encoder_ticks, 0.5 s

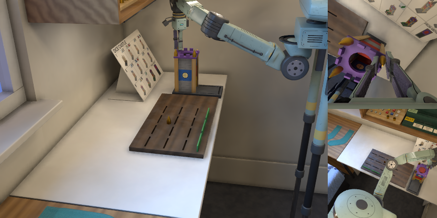R joints -7 116 92 65 65 98 -89, 759 -286 233, 0 0 -100, 49 -87 0, 17. Torso joints 619. Base. Camera 410 1566 770, 21 -88 -43, -98 -22 -3
1971,3364,3100,2790,2792,3168,1033,17,619,0,0,2048

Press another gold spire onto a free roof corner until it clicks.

1965,3350,3107,2808,2799,3151,1026,0,618,0,0,2048
